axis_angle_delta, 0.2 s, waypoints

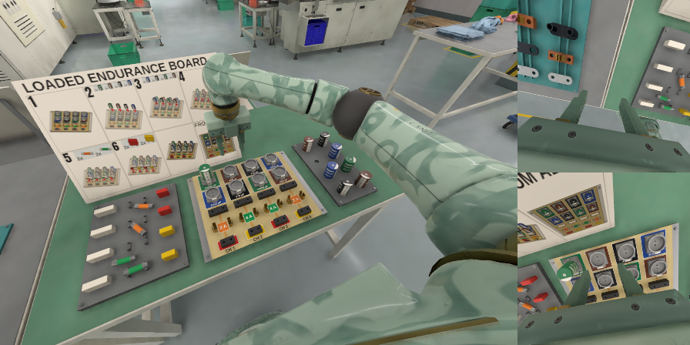R 565 -119 108, 1 0 -100, -5 -100 0, 49. L 415 435 164, 0 0 -100, 1 -100 0, 58. Base. Head -23 50. Camera 144 -30 494, 60 -25 -76, -39 -92 0

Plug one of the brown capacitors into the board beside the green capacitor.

right position: 0.0 -5.7 -0.1; rotation: -0.16 0.41 -0.90 1.7
left position: 0.0 0.0 0.0
base: 0.0 0.0 0.0
head: 0.1 0.0
